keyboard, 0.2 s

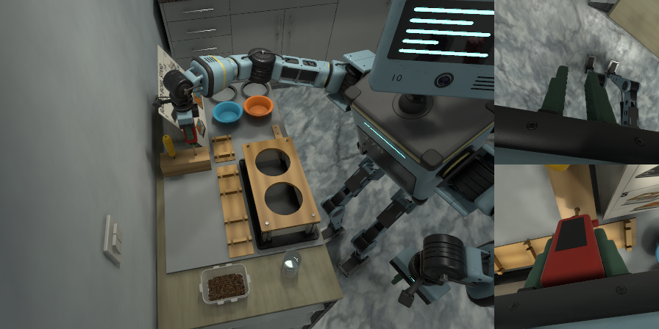R -220 819 744, 0 100 -1, -18 1 98, 42. L 370 806 206, 0 100 0, -52 0 85, 22. Base. Camera 1858, -1 81 59, 100 2 0

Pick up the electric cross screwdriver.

R> d9 r42 s10 x10
